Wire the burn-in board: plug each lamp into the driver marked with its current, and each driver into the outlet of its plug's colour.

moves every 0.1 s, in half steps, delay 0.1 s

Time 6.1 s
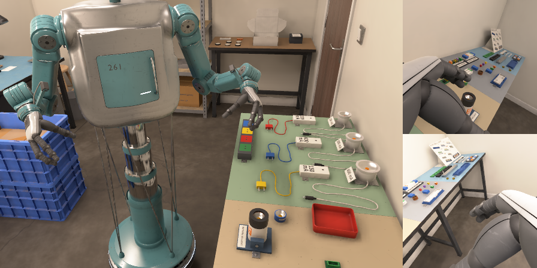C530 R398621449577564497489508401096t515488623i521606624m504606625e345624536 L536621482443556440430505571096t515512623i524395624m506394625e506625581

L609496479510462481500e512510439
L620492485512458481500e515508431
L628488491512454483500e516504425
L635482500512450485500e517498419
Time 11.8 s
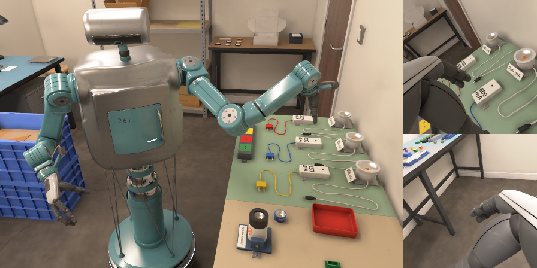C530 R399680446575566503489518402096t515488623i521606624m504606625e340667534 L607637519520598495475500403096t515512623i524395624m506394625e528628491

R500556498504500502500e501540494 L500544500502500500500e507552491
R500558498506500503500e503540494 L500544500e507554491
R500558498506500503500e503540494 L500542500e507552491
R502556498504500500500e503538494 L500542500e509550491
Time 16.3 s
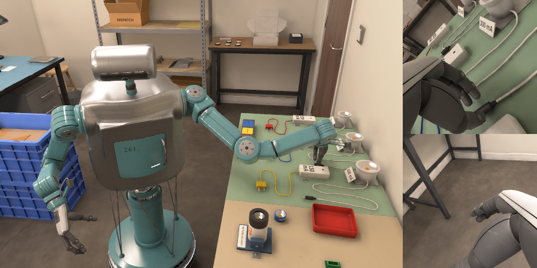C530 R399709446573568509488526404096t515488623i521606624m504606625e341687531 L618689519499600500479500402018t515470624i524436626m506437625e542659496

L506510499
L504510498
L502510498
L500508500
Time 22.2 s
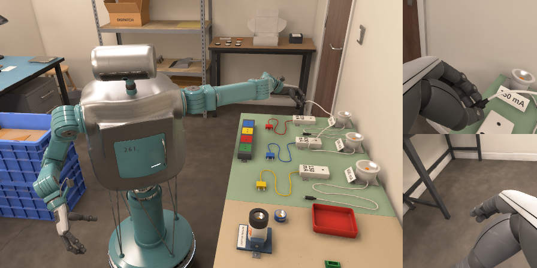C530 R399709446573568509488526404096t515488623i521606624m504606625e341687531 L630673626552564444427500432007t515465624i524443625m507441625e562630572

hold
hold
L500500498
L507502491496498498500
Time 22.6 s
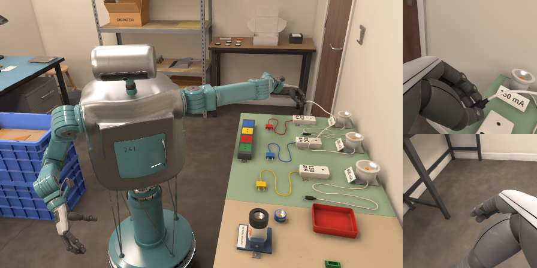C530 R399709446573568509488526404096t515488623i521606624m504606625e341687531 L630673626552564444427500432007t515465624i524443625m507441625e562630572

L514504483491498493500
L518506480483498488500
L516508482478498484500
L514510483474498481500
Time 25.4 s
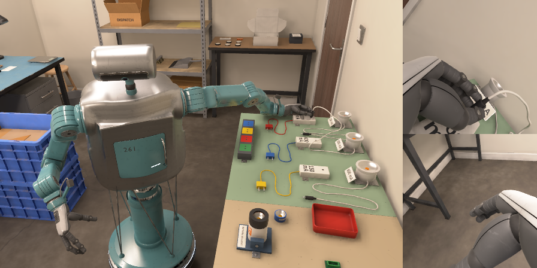C530 R399709446573568510488526404096t515488623i521606624m504606625e341687531 L639684615568505427428490431007t516465624i524443625m507442624e553642586

L500506498
L502506500
L502508502500500504500
L500510502
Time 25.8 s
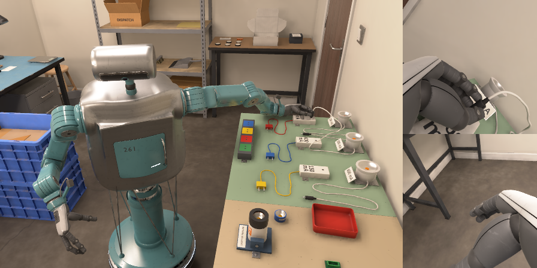C530 R399709446573568510488526404096t515488623i521606624m504606625e341687531 L639684615568506427428490432007t516465624i524443625m507442624e554642586

L498510502502498504500
L498512504
hold
hold
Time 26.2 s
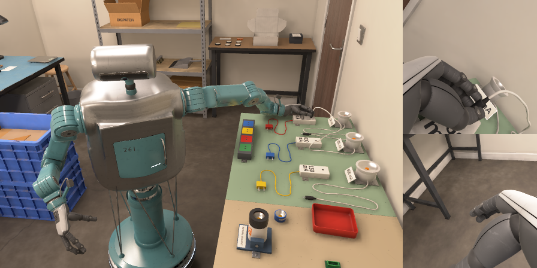C530 R399709445573568510488526404096t515488623i521606624m504606625e341687531 L639684615569507428428490431007t517464624i524442626m507442624e554642586

L500506502500500500500
L500504502t499479491m499509496
L500502500500500500500
L498502500500500500500
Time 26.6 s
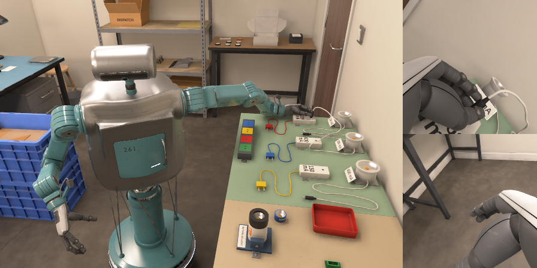C530 R399709446573568510488526404096t515488623i521606624m504606625e341687531 L639684615569506427428490431007t516464624i524442626m507442624e554642586

hold
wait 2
L500502502500500500500t499484494i498508497m499507497
Lt500495498i499503499m500502499
Lt500501500i500499500m500499500
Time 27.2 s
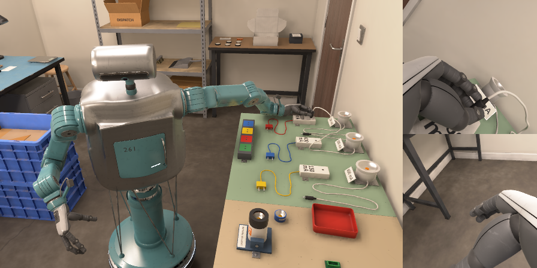C530 R399709446573568510488526404096t515488623i521606624m504606625e341687531 L639684615568506427428490431008t516465624i524442626m507442624e554642586

Lt500501500i500499500
Lt500501500i500498500m500498500
Lt500502500i500498500m500497500
Lt500505500i500493500m500494500
Lt499511500i500489500m500490501
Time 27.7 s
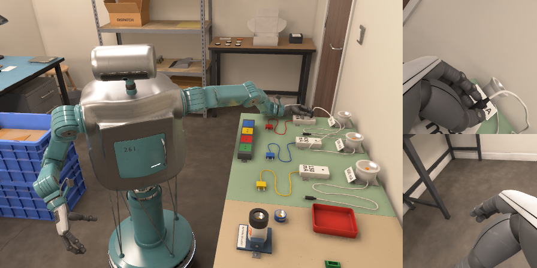C530 R399709446573568509488526404096t515488623i521606624m504606625e341687531 L639684615568506427428490431016t516469624i524438626m507437625e554642586

Lt499509501
Lt499506500
hold
hold
hold
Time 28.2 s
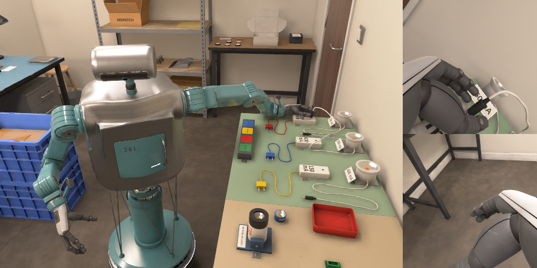C530 R399709446573568509488526404096t515488623i521606624m504606625e341687531 L639684615568506427428490431033t515477624i524429626m507429625e554642586

L500494500507500507500
L500486498517500514500
L502482496528500523500
L502484498533500528500
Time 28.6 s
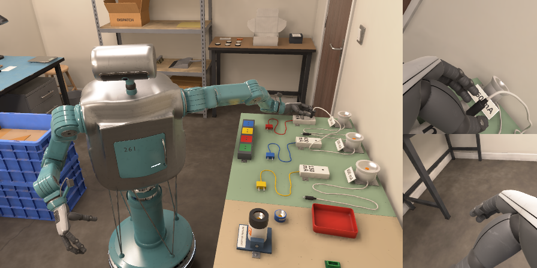C530 R399709446573568509488526404096t515488623i521606624m504606625e341687531 L639683615567520429429491430033t515477624i524429626m507429625e558636581

L502486498535500530500
L502486496535502530500
L505486494535502530500
L504488496535502530500
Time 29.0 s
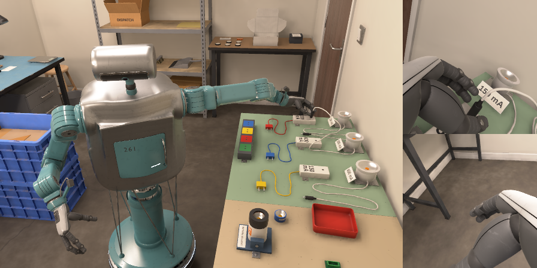C530 R399709446573568509488526404096t515488623i521606624m504606625e341687531 L639681615559551438430494429033t515477624i524429626m507429625e564631569

L505488494535502530500
L505488494535502530500
L505488494535502530500
L505490494535502530500
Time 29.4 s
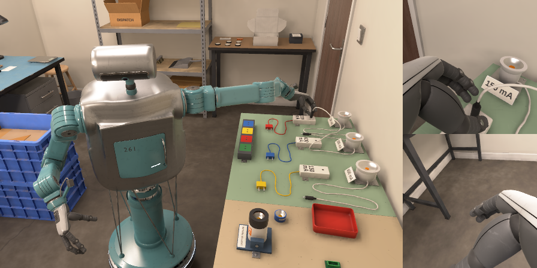C530 R399709446573568509488526404096t515488623i521606624m504606625e341687531 L639680614544577453430497429033t515477624i524429626m507429625e566629560

L505492494535502530500
L505492492535502532500
L507494493535502532500
L507494493533504532500
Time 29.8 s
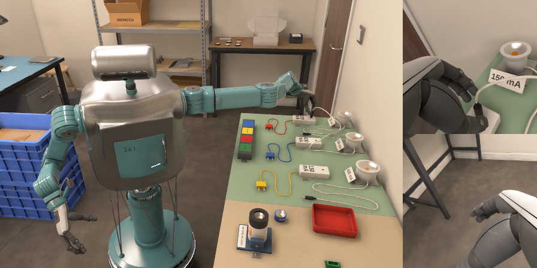C530 R399709446573568509488526404096t515488623i521606624m504606625e341687531 L639679614524594474429499429033t515477624i524429626m507429625e568630552

L507496495533504532500
L505498494533502530500
L505498494528502523500
L505500494518502518500
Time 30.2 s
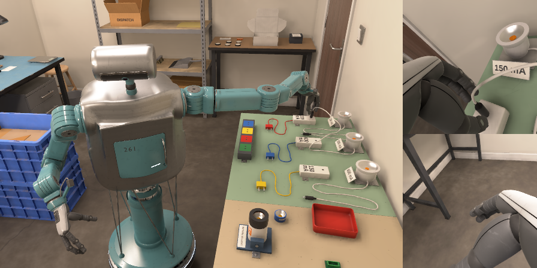C530 R399709446573568510488526404096t515488623i521606624m504606625e341687531 L640678613504600496428500431033t515477624i524429626m507429625e568632550

L502500498509502509500
hold
L500500500500500500500
hold
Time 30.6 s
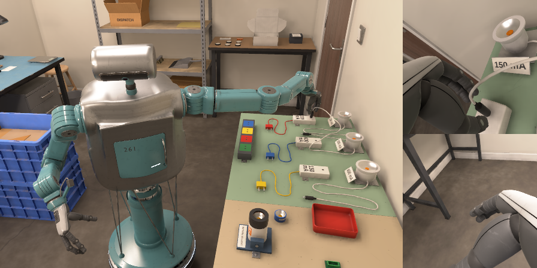C530 R399709446573568510488526404096t515488623i521606624m504606625e341687531 L640678613500600500427500431033t515477624i524429626m507429625e568633550

hold
L502500500t500495501i500506500m500505500
L504500500
L504500500t500495500i500506500m500506500
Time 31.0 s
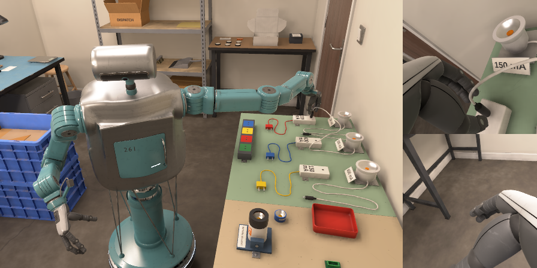C530 R399709446573568510488526404096t515488623i521606624m504606625e341687531 L640678613500600500428500431026t515474625i524433626m507433626e568633551

Lt500494500i500507500m500506500
Lt500494500i500506500m500506500
Lt500495500i499507500m500506500
Lt500495500i499507500m500506500
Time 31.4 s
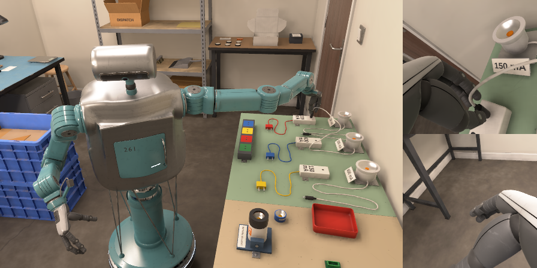C530 R399709446573568509488526404096t515488623i521606624m504606625e341687531 L640678614500600500427500431013t515468625i524440626m507440626e568633551

Lt500494500i500507500m500506500
Lt500494500i500507500m500506500
Lt500494499i500505499m500506499
Lt500497499m499501499
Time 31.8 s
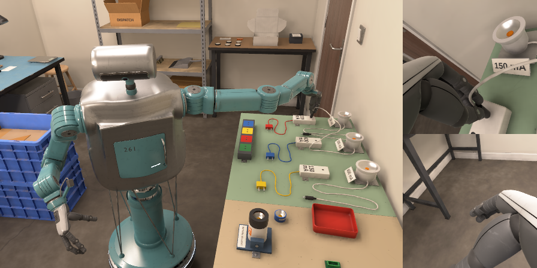C530 R399709446573568509488526404096t515488623i521606624m504606625e341687531 L640678614500600500428500431002t515463625i524447626m507446626e568633551

Lt500493497i499503498m499503498
Lt501492497m499503497
L496502500i499503499m500504498
L496506500t501492498i499504499
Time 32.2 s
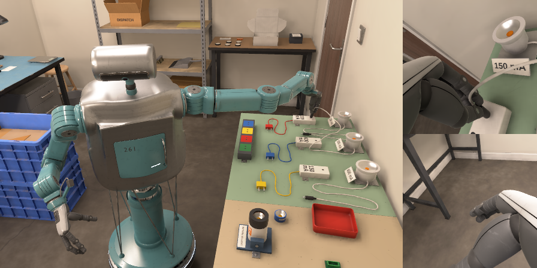C530 R399709446573568509488526404096t515488623i521606624m504606625e341687531 L640679614500600500428500431000t515461624i524448625m506446625e568633550

L496508500
L498514500i499505498m500505498
L500520498t501491497i498505498
L502522498t501490497i498506498m499506498
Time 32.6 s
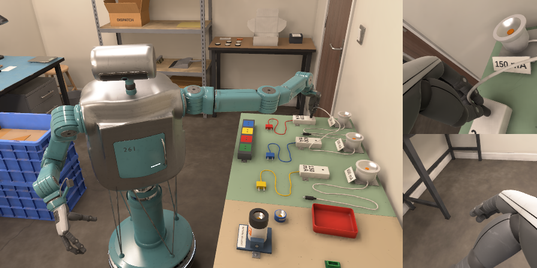C530 R399709445573568510488526404096t515488623i521606624m504606625e341687531 L639680614500600500428500431000t515461624i524449625m507446625e568633550

L502520498
L502520498
L502522498t501494498i499503499m500504498
hold
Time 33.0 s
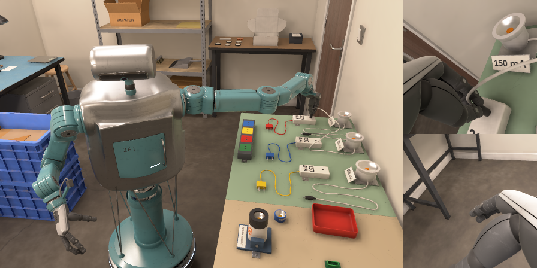C530 R398709445573567510488526404096t515488623i521606624m504606625e341687531 L639680614501600501428501431000t514461624i524450625m506447625e568633550

hold
hold
L502516498
L502512498
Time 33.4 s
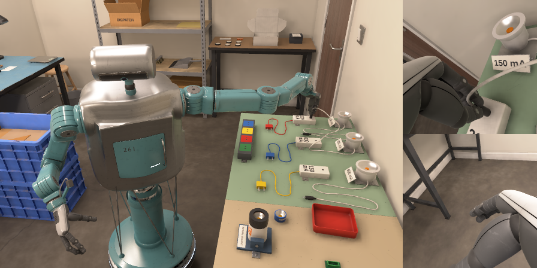C530 R399709445573567510488526404096t515488623i521606624m504606625e341687531 L639680614500600501428501431000t514462624i523450625m506447625e568633550

L502506498
L502500498
L502498498t501491498i499503499
L502496498t502490497m500505498
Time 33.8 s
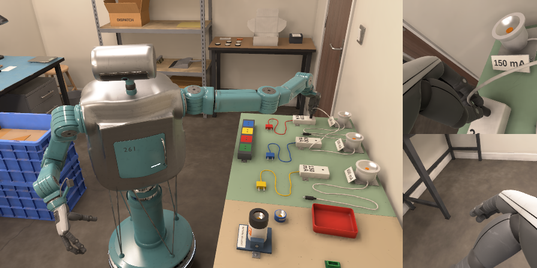C530 R399709446573568510488526404096t515488623i521606624m504606625e341687531 L639680614500600500428500431000t514462624i523450625m506447625e568633550

L502496500t502489497i499504499
L502496500t502489496i499505498m500506497
hold
hold
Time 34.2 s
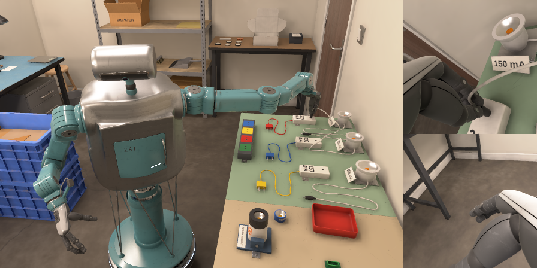C530 R399709446573568509488526404096t515488623i521606624m504606625e341687531 L640679614500600500428500431000t515461624i524450625m506446626e568633550

hold
Lt501492498i499502499m500504498
Lt501503500i501492501m500494500
Lt500515500i502481501m500483500
Lt500519500i501478500m500480499
Lt500517500i500483500m500485500
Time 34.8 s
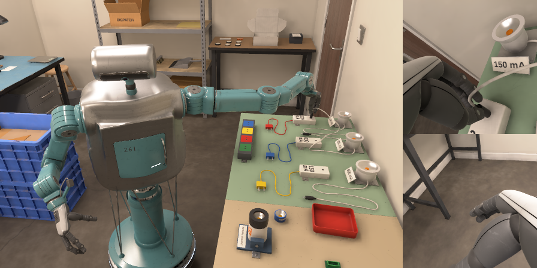C530 R399709446573568509488526404096t515488623i521606624m504606625e341687531 L640679613500600500427500431024t515472624i525435626m506432626e568633550

Lt500509500i498491499
Lt500503500m500498500
hold
hold
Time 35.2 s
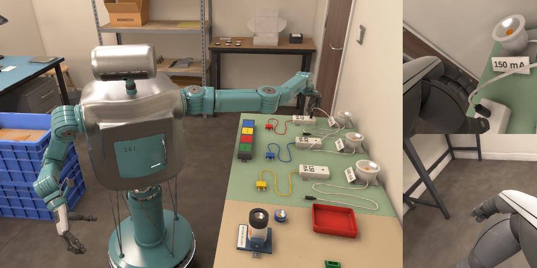C530 R399709446573568509488526404096t515488623i521606624m504606625e341687531 L640679613500600500427500431040t515481624i524426625m506426625e568633550

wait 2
L500498500
L498492500
L498488500
L496478500
L494466501
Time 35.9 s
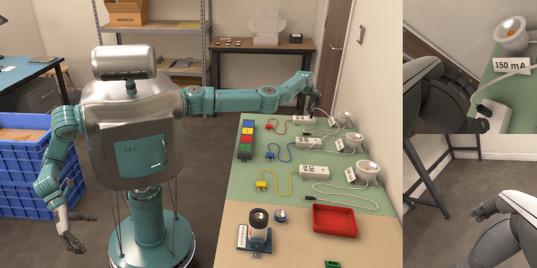C530 R399709446573568509488526404096t515488623i521606624m504606625e341687531 L640677613500600500427500431040t515481624i524426625m506426625e568632550

L486456495
L478454484
L466458458500496500500
L459464429500492500500
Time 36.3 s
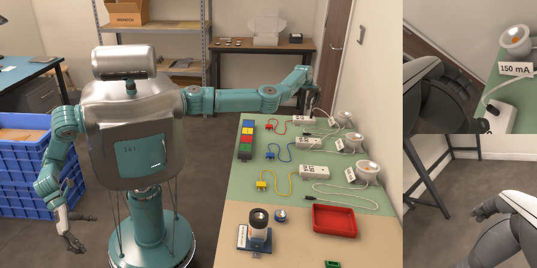C530 R399709446573568509488526404096t515488623i521606624m504606625e341687531 L636668611500600500428500431040t515481624i524426625m506426625e568632543

L458474405500486500500
L459482397500482502500
L461490395500480502500
L463494394500482502500
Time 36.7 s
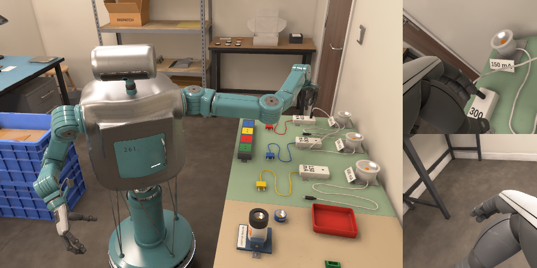C530 R399709446573568509488526404096t515488623i521606624m504606625e341687531 L627663592500600500435500424040t515481624i524426625m506426625e564635520

L463498392500484502500
L465500392500484502500
L465502392500484502500
L465502392500486502500
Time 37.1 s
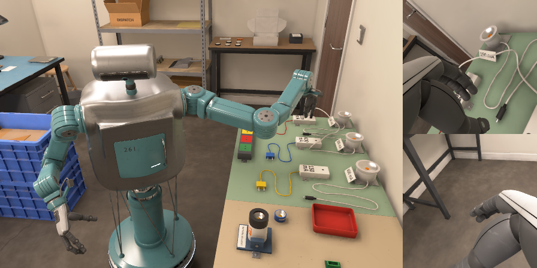C530 R399709446573568509488526404096t515488623i521606624m504606625e341687531 L620662570500600500444500417040t515481624i524426625m506426625e555640502

L467502392500486502500
L467504392500486502500
L467504392500486500500
L467506392500486500500
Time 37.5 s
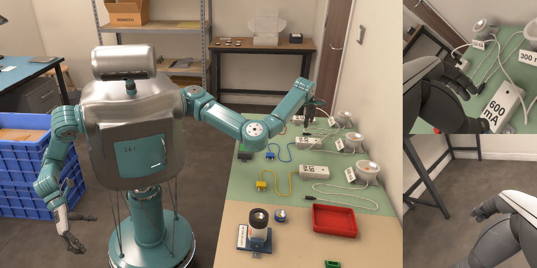C530 R399709446573568509488526404096t515488623i521606624m504606625e341687531 L612663548500600500453500412040t515481624i524426625m506426625e543644489

L467506394500486502500
L469508394500486502500
L469508392498486502500
L469510392498486500500
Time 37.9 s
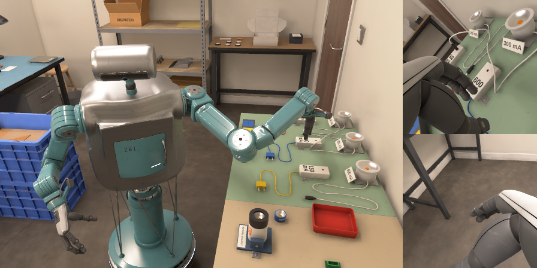C530 R399709446573568509488526404096t515488623i521606624m504606625e341687531 L606664526500600501462501407040t515481624i524426625m506426625e532647481

L469510394500486500500
L469512394500486502500
L469514394500486502500
L469516394498484500500
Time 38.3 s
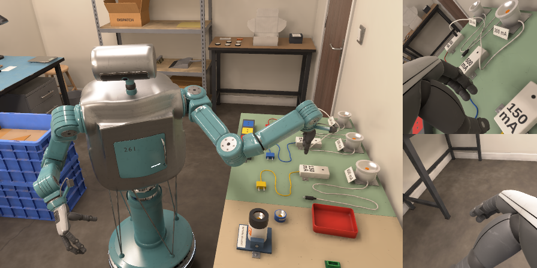C530 R399709446573568509488526404096t515488623i521606624m504606625e341687531 L599666504500600501472501404040t515481624i524426625m506426625e524647477

L469522394498482500500
L469526394498480500500
L472538401500482500500
L473552409500484500500
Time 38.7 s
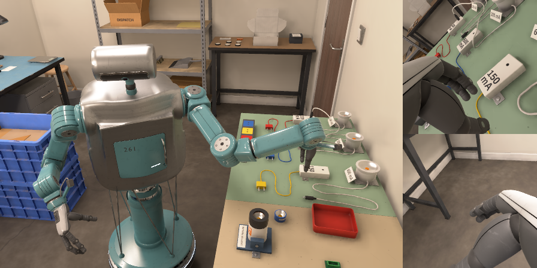C530 R399709446573568509488526404096t515488623i521606624m504606625e341687531 L592671482500600501485501401040t515481624i524426625m506426625e521645475

L479558429498488502500e502494500
L488554459e500502500
L496538483e498508502
L498520496
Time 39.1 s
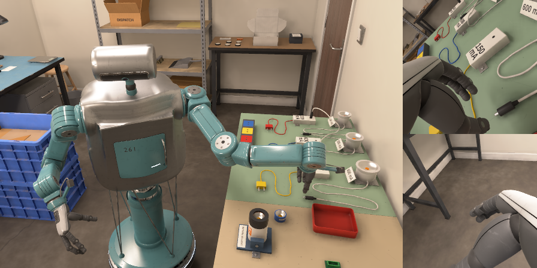C530 R399709446573568509488526404096t515488623i521606624m504606625e341688531 L588682469499600501491501400040t515481624i524426625m506426625e521645475

hold
hold
L514512499500504498500t500496500i500502500m500503500
L526522497500506498500t500494500i500504500m500505500
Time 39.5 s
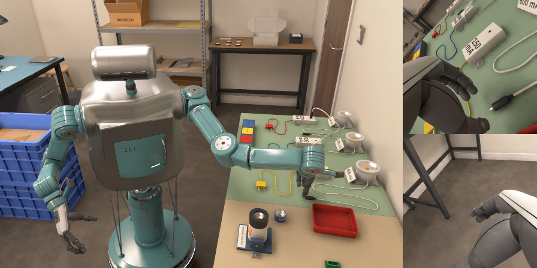C530 R399709446573568509488526404096t515488623i521606624m504606625e341688531 L588684469499600500491500400040t515481624i524426625m506426625e522645476

L530530497500506500500
L526530497t500495500i500504500m500505500
L518526498498504500500t500496500i500504500m500505500
L514520497t500496500i500504500m500505500
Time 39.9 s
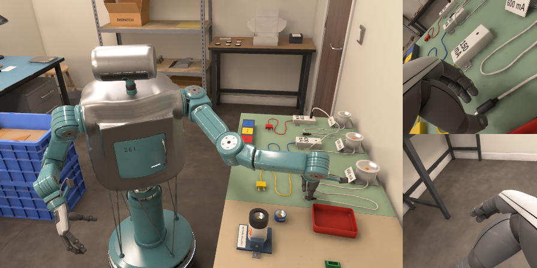C530 R399709446573568509488526404096t515488623i521606624m504606625e341688531 L594690468500600500487500401028t515474624i523430625m506432625e527646479

L508514499t500496500i500504500m500505500
L504508500t500496500i500504500m500505500
L502504500t500496500i500504500m500505500
Lt500495500i500504500m500505500
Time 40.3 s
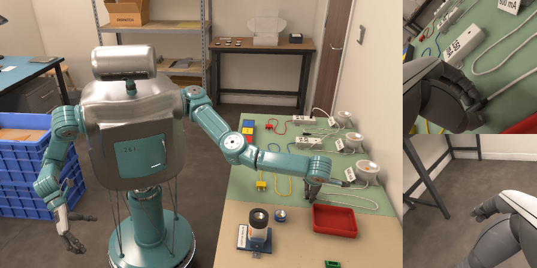C530 R399709446573568509488526404096t515488623i521606624m504606625e341688531 L596692468500600499486499401019t515470625i524435625m506438625e529646479

Lt500495500i500504500m500505500
Lt500494500i500504500m500505500
Lt500493499i500504500m500505500
Lt500497499i500504500m500500499
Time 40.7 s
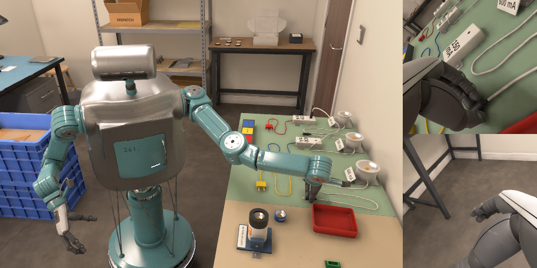C530 R399709446573568509488526404096t515488623i521606624m504606625e341688531 L596692468500600499486499401012t515469625i524440625m506443626e529646479

Li500505500m500499499
Li500505500
Lt501492498i500501499m500504499
Lt502483495i499504497m500508497
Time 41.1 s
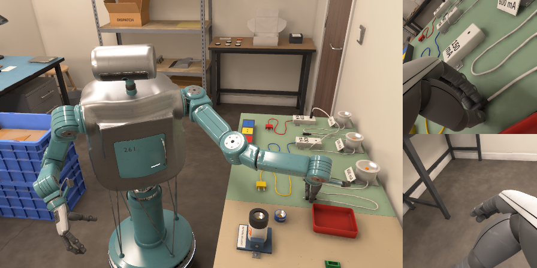C530 R399709446573568509488526404096t515488623i521606624m504606625e341688531 L596692468500600499486499401011t515469625i524444626m506442625e529646479

Lt503475491i498508496m499511495
Lt503473490i498510496m499511495
Lt503475490
L498488502
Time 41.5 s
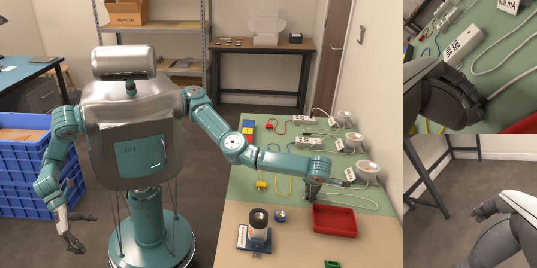C530 R399709446573568509488526404096t515488623i521606624m504606625e341688531 L596692468500600499486499401007t515466624i524443625m507443625e529646479

L494464503
L489432505t502476491m499512494
L487408511
L486398521500502498500e474468481
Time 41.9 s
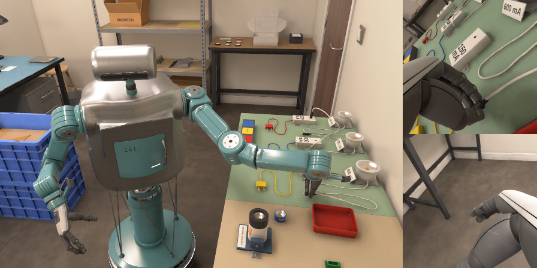C530 R399709446573568510488526404096t515488623i521606624m504606625e341688531 L594683469500600499486499401007t515465624i524443625m507443625e526643477

L488398533501504494500e470472481
L489404549501508490500e467494484
L491414565500512484500e473528493
L494430580496516479500e485558506
